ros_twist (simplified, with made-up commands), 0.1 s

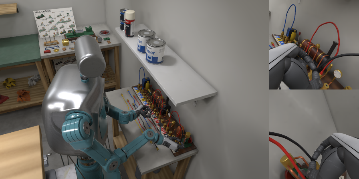R 611 -37 78, 79 47 -40, 51 -86 -2, 0, tips 18 36 106, 19 56 108, 7 45 63. L 435 162 117, 91 0 -42, 0 -100 0, 0, tips 18 -36 106, 19 -56 108, 6 -45 64. Base. Camera 292 -781 1131, 2 76 -65, 100 0 3

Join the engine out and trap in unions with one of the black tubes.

right_twist: {linear: {x: 0.000, y: 0.000, z: 0.000}, angular: {x: 0.00, y: 0.00, z: 0.00}}
right_gripper: {position: 0.000}
right_thumb: {thumb_x: 0.000, thumb_y: 0.000, thumb_z: 0.000}
right_index: {index_x: 0.000, index_y: 0.000, index_z: 0.000}
right_middle: {middle_x: 0.000, middle_y: 0.000, middle_z: 0.011}
left_twist: {linear: {x: 0.000, y: 0.000, z: 0.000}, angular: {x: 0.00, y: 0.00, z: 0.00}}
left_gripper: {position: 0.000}
left_thumb: {thumb_x: 0.000, thumb_y: 0.000, thumb_z: 0.000}
left_index: {index_x: 0.000, index_y: 0.000, index_z: 0.000}
left_middle: {middle_x: 0.000, middle_y: 0.000, middle_z: 0.000}
cmd_vel: {linear: {x: 0.000, y: 0.000}, angular: {z: 0.00}}
